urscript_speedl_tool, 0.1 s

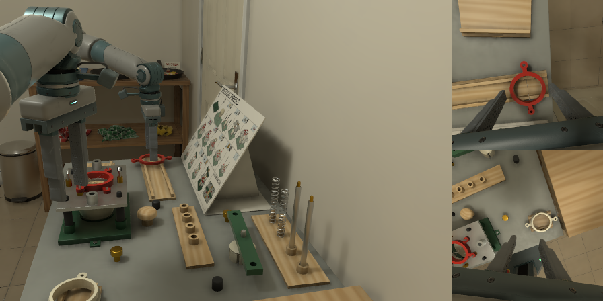R -260 309 623, 0 100 1, -27 1 -96, 52. L -231 474 1246, 0 100 1, -30 -1 95, 99. Base. Camera 1326, 1 35 94, 100 -4 0

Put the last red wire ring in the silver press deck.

speedl(in_tool([0.000, 0.000, 0.000, 0.00, 0.00, 0.00]), a=5) # right
rq_move(151) # right
speedl(in_tool([0.001, 0.001, 0.050, 0.12, 0.02, -0.09]), a=5) # left
rq_move(58) # left
set_base([0.000, 0.000, 0.00])
